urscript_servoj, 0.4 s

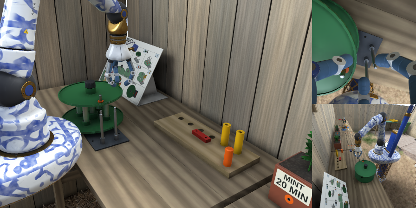R joints -33 14 -16 113 5 53 116, 431 133 223, -1 0 -100, -20 -98 0, 36, tips 0 -26 145, 23 13 145, -22 13 145. Torso joints 582. Base. Camera -22 -800 613, 50 75 -42, 84 -55 2
servoj([-0.5844, 0.2501, -0.2793, 1.9769, 0.0910, 0.9335, 2.0332])
rq_move(190)
set_thumb([0.000, -0.026, 0.145])
set_index([0.023, 0.013, 0.145])
set_middle([-0.022, 0.013, 0.145])
set_torso([0.582])
set_base([0.000, 0.000, 0.0000])

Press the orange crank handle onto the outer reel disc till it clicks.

servoj([-0.3860, 0.3268, -0.3336, 1.9095, 0.1343, 0.9310, 1.7474])
rq_move(175)
set_thumb([0.000, -0.030, 0.147])
set_index([0.026, 0.016, 0.147])
set_middle([-0.026, 0.015, 0.147])
set_base([0.000, 0.000, -0.0002])
